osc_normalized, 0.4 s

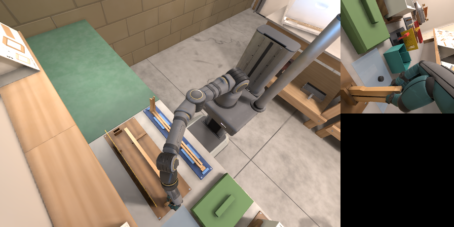R 660 213 140, 39 1 -92, -1 100 1, 3, tips 13 30 104, 20 45 106, 5 45 105. Base. Camera 700 190 892, -36 -35 -87, -77 63 6

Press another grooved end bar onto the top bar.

[-0.008, -0.001, 0.194, 0.000, 0.000, 0.000, 1.00, 0.000, 0.000, 0.000, 0.000, 0.000, 0.000, 0.000, 0.000, 0.000, 0.000, 0.000, 0.000]
